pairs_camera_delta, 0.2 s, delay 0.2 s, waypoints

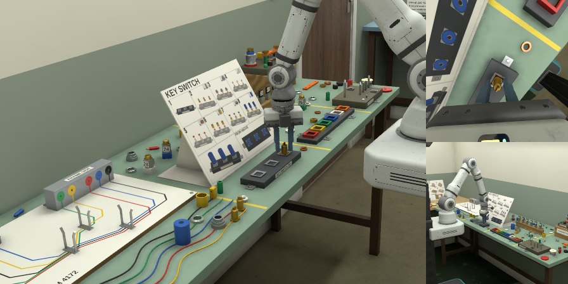R 215 15 1745, 7 94 35, 100 -8 2, 28. Base. Camera 683, -6 -93 -35

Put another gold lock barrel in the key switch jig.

position x=-3 y=-26 z=-14 | base forward=+1 left=+0 turn_left=+0.0
